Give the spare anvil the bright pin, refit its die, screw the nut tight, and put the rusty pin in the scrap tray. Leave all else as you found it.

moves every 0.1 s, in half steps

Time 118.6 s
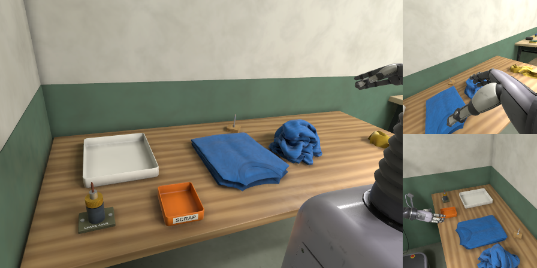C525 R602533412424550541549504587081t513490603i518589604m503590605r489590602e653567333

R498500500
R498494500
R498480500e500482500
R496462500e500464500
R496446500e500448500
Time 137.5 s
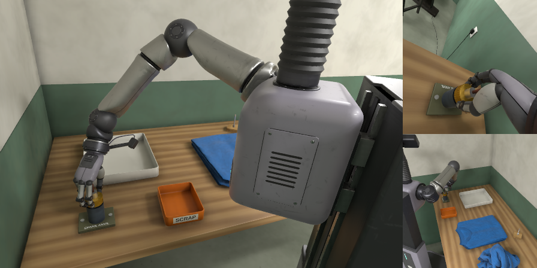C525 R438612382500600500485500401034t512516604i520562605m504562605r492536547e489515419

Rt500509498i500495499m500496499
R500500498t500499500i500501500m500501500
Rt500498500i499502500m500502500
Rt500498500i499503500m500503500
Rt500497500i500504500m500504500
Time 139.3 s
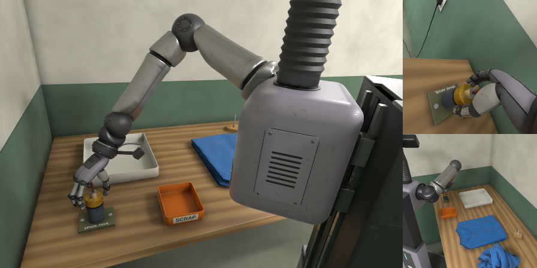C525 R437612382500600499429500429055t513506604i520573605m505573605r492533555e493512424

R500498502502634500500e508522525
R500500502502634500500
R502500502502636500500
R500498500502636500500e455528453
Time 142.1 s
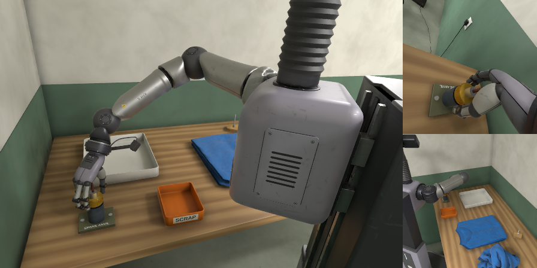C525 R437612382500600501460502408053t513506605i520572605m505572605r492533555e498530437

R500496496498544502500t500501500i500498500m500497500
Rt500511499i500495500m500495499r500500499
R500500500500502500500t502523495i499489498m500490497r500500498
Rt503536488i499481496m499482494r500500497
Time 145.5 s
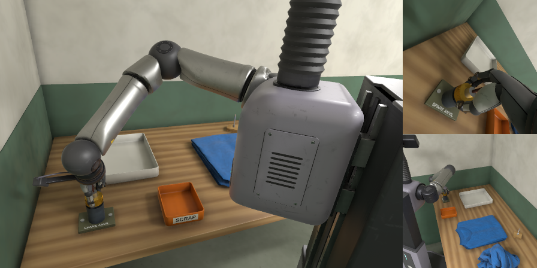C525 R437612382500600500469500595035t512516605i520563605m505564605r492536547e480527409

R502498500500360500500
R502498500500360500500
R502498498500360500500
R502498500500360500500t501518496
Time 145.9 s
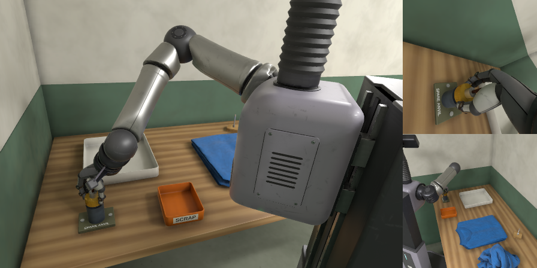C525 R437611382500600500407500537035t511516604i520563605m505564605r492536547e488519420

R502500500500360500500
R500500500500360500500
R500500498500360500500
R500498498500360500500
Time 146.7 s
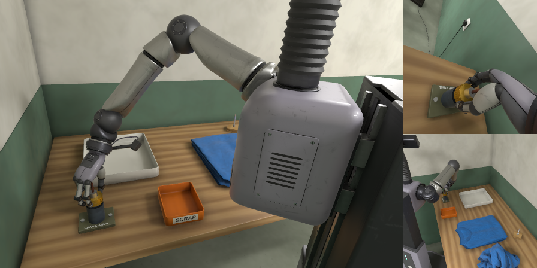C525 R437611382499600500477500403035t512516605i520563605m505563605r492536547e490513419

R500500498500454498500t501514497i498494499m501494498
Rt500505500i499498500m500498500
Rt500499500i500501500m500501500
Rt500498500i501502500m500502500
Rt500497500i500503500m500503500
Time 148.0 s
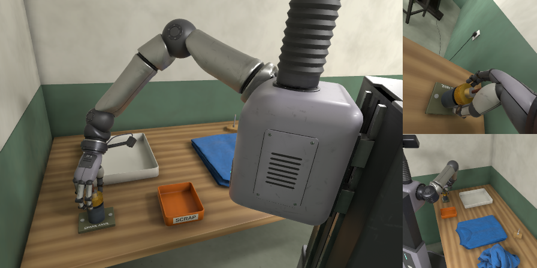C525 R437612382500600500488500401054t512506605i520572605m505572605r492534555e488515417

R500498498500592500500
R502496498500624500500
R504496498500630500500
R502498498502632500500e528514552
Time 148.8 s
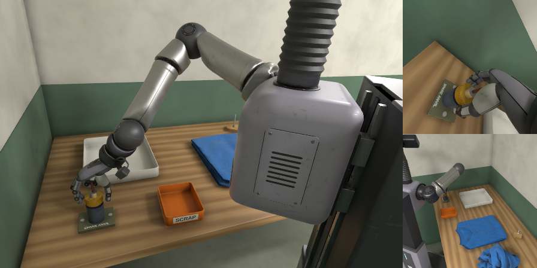C525 R437611382501600499400501502054t512506605i520572605m505573605r492534555e494518428

R500498500502632500500
R498500500502632500500
R500498498502634500500
R500498498504632500500
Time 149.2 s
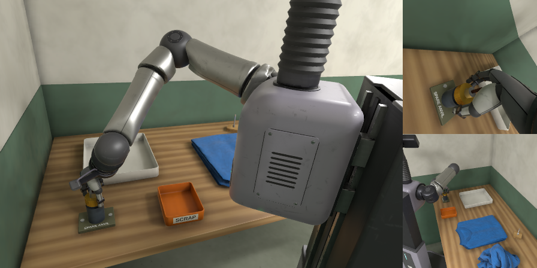C525 R437611382500600499434501575054t512506605i520572605m505573605r492534555e485522416

R502498498504632500500
R502498498502632500500
R502498498500632500500
R502500498500632500500
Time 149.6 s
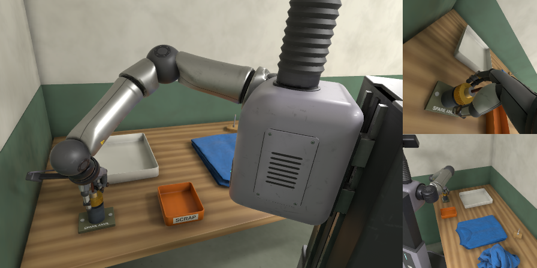C525 R437611382500600500511500599054t512506605i520572605m505573605r492534555e479530406

R502500500500632500500
R500500498502632500500
R500498500500632500500
R502498500500632500500
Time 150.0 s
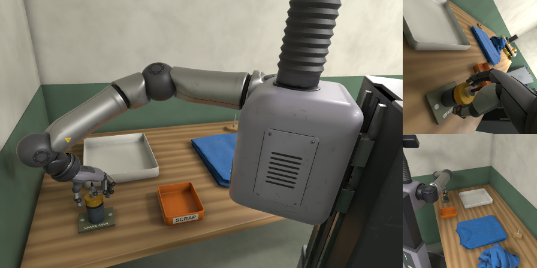C525 R437611382500600500581500559054t512506605i520572605m505573605r492534555e477540402

R502498500500632500500
R502500500502632500500
R500498500502630500500
R500498500500632500500
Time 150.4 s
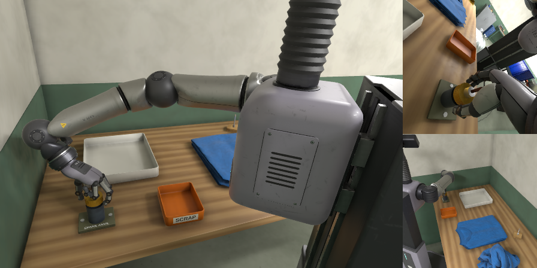C525 R437612382500600500598500481054t512506605i520572605m505573605r492534555e479545408

R502498500500632500500
R502498500500632500500
R502498498500632500500
R502498498500632500500
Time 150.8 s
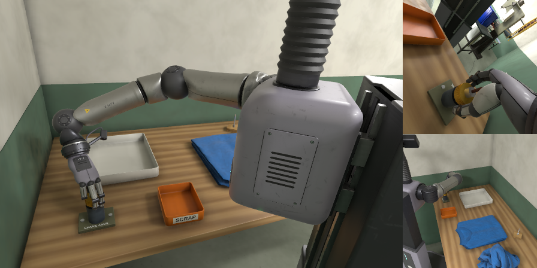C525 R437612382500600501553501415054t512506605i520572605m505573605r492534555e487543425

R502498498500634502500
R502498498500634502500
R504496496498624502500t500503500i499495500m500496500e556446552
R504496496496586502500t500511500i499488500m500488500
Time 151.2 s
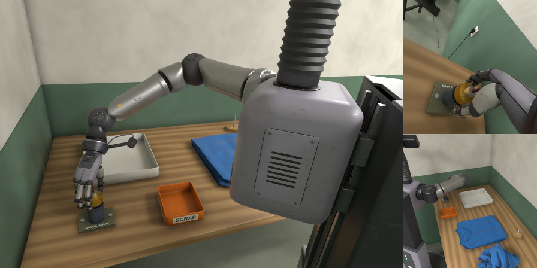C525 R437612383500600501474501404053t512506605i520571605m505572605r492534555e498536438

Ri500489500
Rt500509500i500495500m500495500
Rt500499500i500501500m500500499
R500498498t501512498i499494499m500493498r500500499
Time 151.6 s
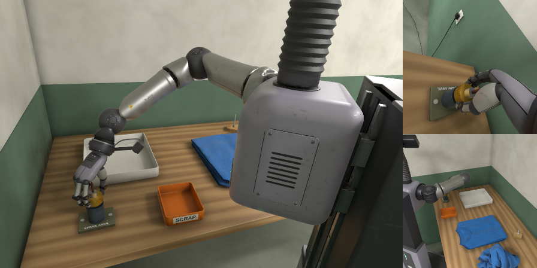C525 R438611382500600500457500410037t513515605i520563605m505564605r492534555e500533440

R500498498500500500500t502524493i499486497m500486496r500500498
Rt503532489i498482495m500482494r500500497
Rt502528491i498485496m500485495
Rt502526493r500500498
Rt501522494i499487497m499487496r500500498
Rt501518496i499490498m499489497r500500498
Rt500514497i499492499m499491498r500500498
Rt500511498i499493499m500493499r500500498
Rt500509498i499494499m500494499r500500498
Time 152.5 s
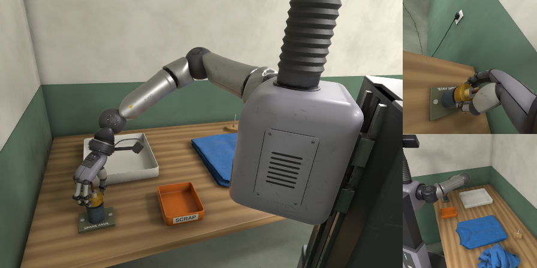C525 R437611382500600500456499410035t513515605i520562605m505563606r492534549e500533440

Rt500509499r500501498
hold
R500500500t500513498i499493499m500492498
Rt500515497i499492499r500501499
hold
Rt500514497r500501499
Rt500513498
Rt500512498i499493498
R500498500502488500500t500511498m500493498
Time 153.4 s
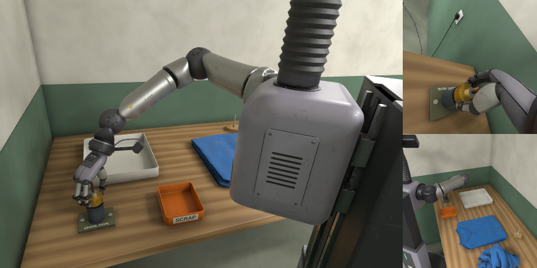C525 R437611382500600500457499410035t513515605i520562605m505563606r492536547e500533440

R500498500502468500500
R500500500502436498500t500512498m500492498
R500500500500402498500t499515497i499492499m500491498
R500500500500378500500t499516497i499491499
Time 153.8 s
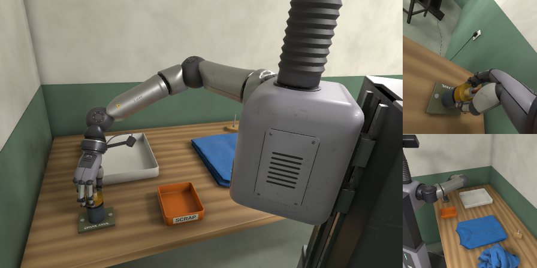C525 R437611382500600501498501400035t514515605i521562605m505563606r492536547e497539437

R500498500498368500500
R500498500500364500500t499515497
R500500498500364498500t499513497
R500500498500364500500t499512498i498492499m500492498
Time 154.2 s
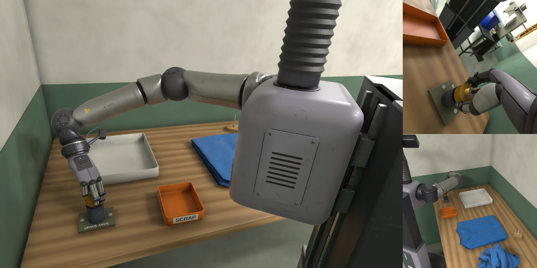C525 R437611382500600500573500431035t513515605i521562606m506563606r492536547e485545422

R500498498500364500500t499511498
R500498498500364500500t499511498i499493498m500493498
R500498498502364500500t499511498
R500498496502364500500t499511498i499494498
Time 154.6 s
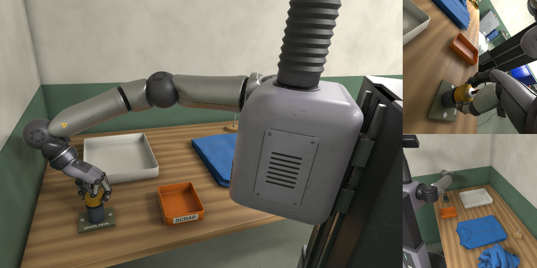C525 R437611383499600499600501507035t513514605i520561605m506562605r492536547e478545407

R500498496502364500500t500514498i499493499m500493498
R500498496502364500500t500517497i499492499m500492498
R500498496502364500500t500519496i499491498m500491497
R500498496502362500500t500518496i499491498
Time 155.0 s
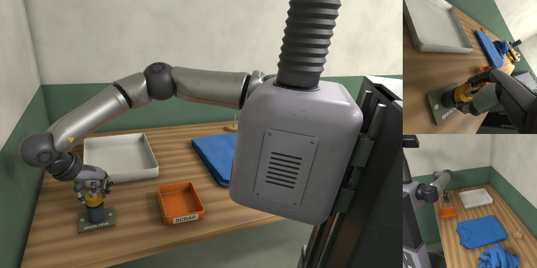C525 R437611383499600500561500579035t513515605i520561605m506562605r492536547e477539403

R502498496500364498500t499516497m499491498
R502498498500364498500
R502498498500366498500
R502498498500366500500t499515497i499492499m500492498
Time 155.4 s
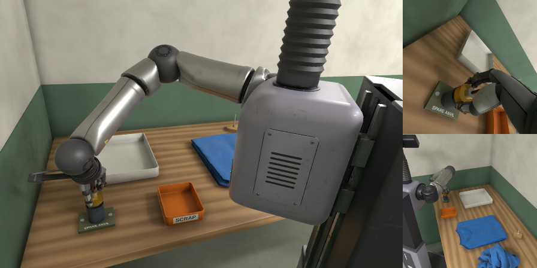C525 R437611382500600500482500598035t513515605i520561605m505562606r492536547e480529409

R504498498500366500500i499493499
R504498498500366500500t499514497
R504498498500366500500m500493498
R504500498500366500500t499513498
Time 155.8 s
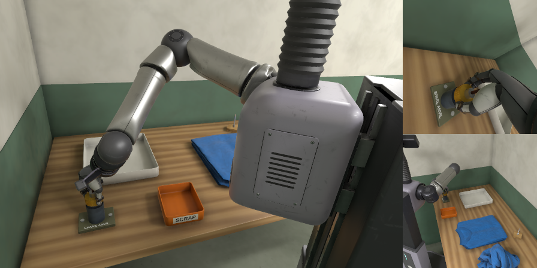C525 R437611382500600500415500552035t513514604i520561605m505562606r492536547e487521419

R504500500500366500500e555478570
R504500500500366498500
R502500500500366498500
R502498500500368500500
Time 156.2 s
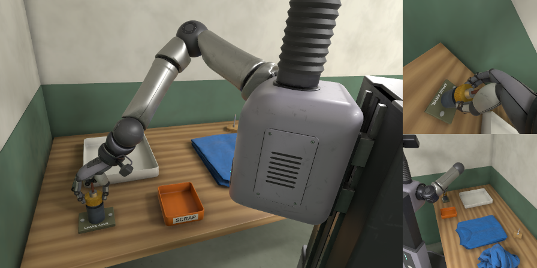C525 R437611382500600501404501471035t513515605i520561605m505562606r492536547e495516428

R500496500498368500500
R500492502498368500500
R498490502500366500500
R500490502500390500500
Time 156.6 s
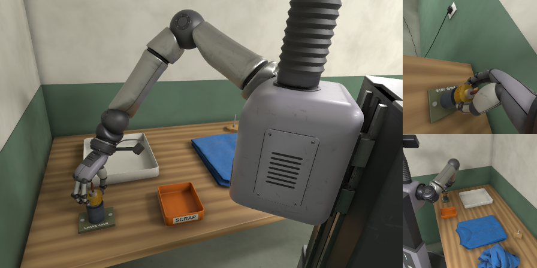C525 R437610382499600500456500410035t512514605i520561605m505562605r492536547e492510420

R500494502500436498500
R500496500500476498500
hold
hold
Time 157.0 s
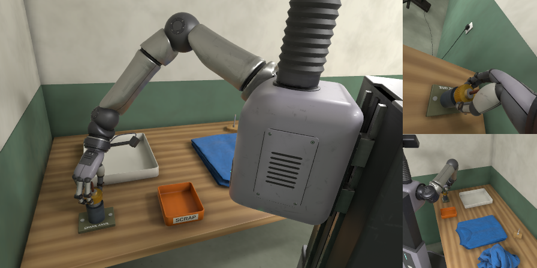C525 R437610382500600500474500403035t512514605i520561605m505562605r492536547e489511417

Ri499494499
hold
hold
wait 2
R500492498
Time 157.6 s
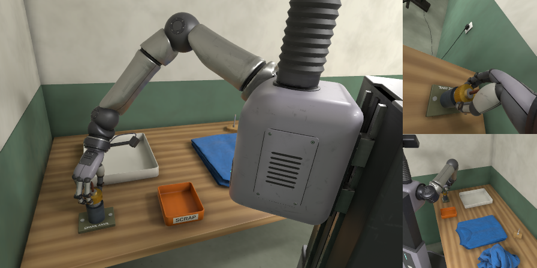C525 R437610382500600500473500404035t512514605i520561606m505562605r492536547e489511417

R500484498
R500470496
R502454496e513466487
R502434498
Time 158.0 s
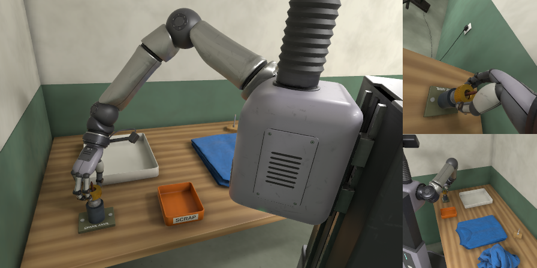C525 R437605382500600500473500404035t512514605i520561606m505562605r492536547e490508416

R500420500500502500500
R494416502500512500500
R483424507500528500500
R469444516500550500500
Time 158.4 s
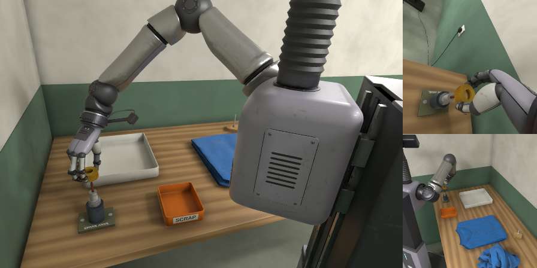C525 R436591383500600500467500406035t512514605i520561606m505562605r492536547e496499413

R458468525500570500500t502513498
R448494530500586500500
R444516532500592500500
R444540532500596500500
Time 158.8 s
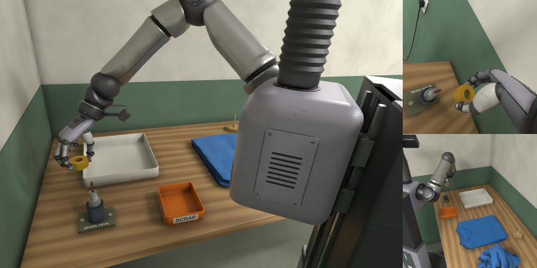C525 R427589388500600500426500432035t513514605i520561606m505562605r492536547e497496411

R444558532502596500500
R444576532502594500500
R444590532502592502500
R450602529502584502500e440582472
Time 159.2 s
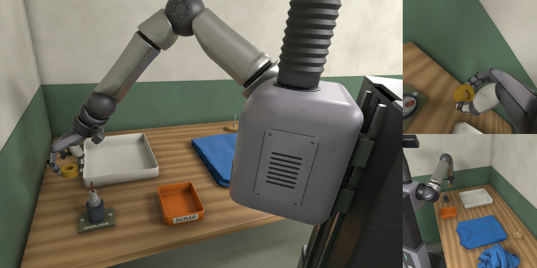C525 R417601394501600500401500485035t513514605i520561606m505562605r492536547e489503405

R456608525502576502500e442592470
R469604518502556500500e451594481
R479594511500538500500e465588491
R490576503e478572502
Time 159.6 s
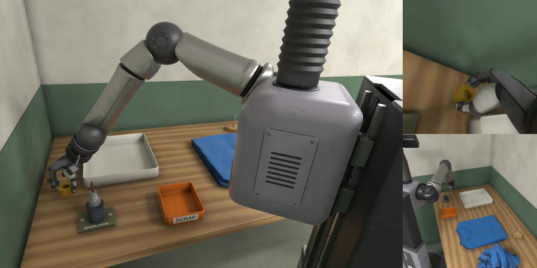C525 R410620398500600500403500523035t513514605i520561606m505562605r492536547e480519401

R498556500
R500534498
R502516498
hold
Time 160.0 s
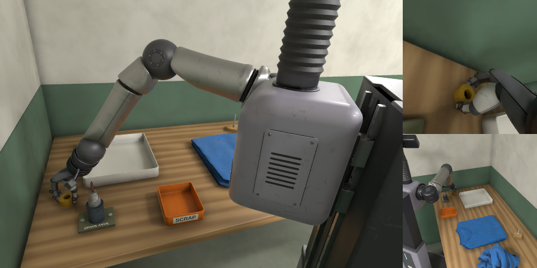C525 R410628398500600500403500526035t513514605i520561606m505562605r492536547e479526402

R502500498
R502500498502500500500
hold
hold
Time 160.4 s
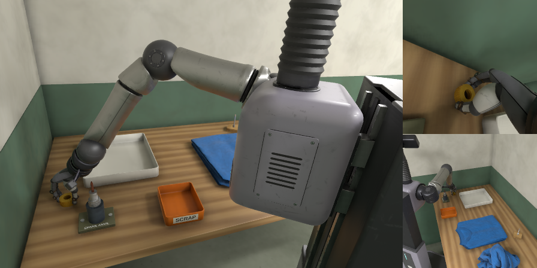C525 R410628398500600500403500526035t513514605i520561606m505562605r492536547e479526402

Rt500510499i499495499m500495499
Rt500503500i500498500m500498500
Rt500499500i500501500m500501500
Rt500498500i500502500m500502500
Rt500497500i500504500m500504500
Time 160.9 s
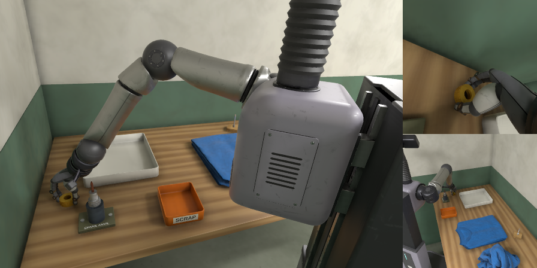C525 R410628398500600500403500526039t513512605i520563606m505564606r492536547e479526402

R500500500t500496500i500505500m500504500
Rt500492500i500511500m500509500r500499504
Rt500494500i500509500r500498505
Rr500498506
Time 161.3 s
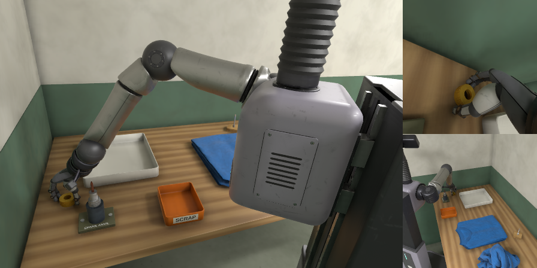C525 R410628399500600500403500526055t512505605i520573606m505572606r492534551e478526402

Rr500499505
R502496498
R502488498r500500502
R500474498t500501500
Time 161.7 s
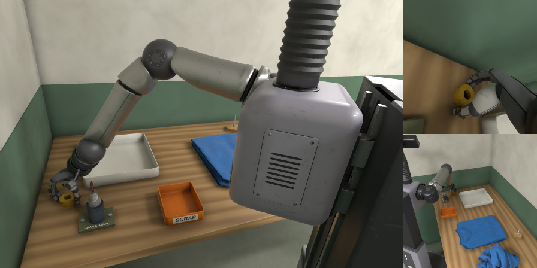C525 R410627399500600500403500526057t512504605i520574606m505573606r492533555e479526402

R500452498498504502500
R502432496494508502500
R506410494486518505500
R513396491477530508500
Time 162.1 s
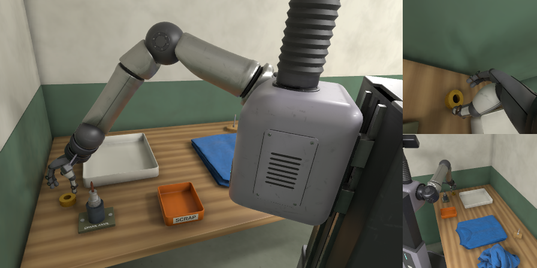C525 R410615398498600495405500532056t512505605i520574606m505573606r492533555e481517400

R527390484469546514500
R546392479463558519500
R570404475458564525500
R588420470460568533500
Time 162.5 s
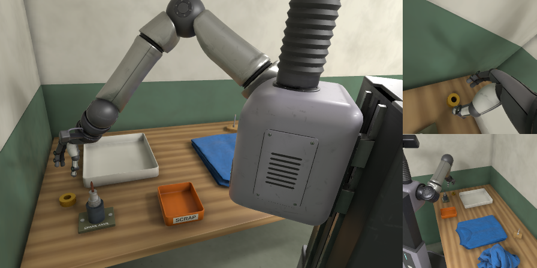C525 R418596394480595476423500564056t512505605i520574606m505573606r492533555e491502408

R607446467463568538500
R617468464467564540500
R621490466473558538500
R614506472480550535500
